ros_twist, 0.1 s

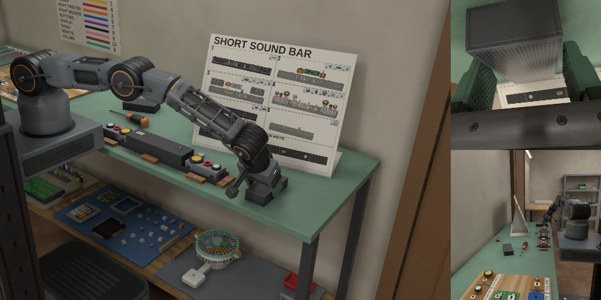R 295 -615 37, 49 2 -87, -3 100 0, 70. Base. Camera -635 -1152 695, 72 52 -46, 60 -80 4

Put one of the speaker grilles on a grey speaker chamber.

twist: {linear: {x: 0.004, y: -0.001, z: -0.015}, angular: {x: 0.00, y: 0.00, z: 0.00}}
gripper: {position: 0.070}
cmd_vel: {linear: {x: 0.000, y: 0.000}, angular: {z: 0.00}}
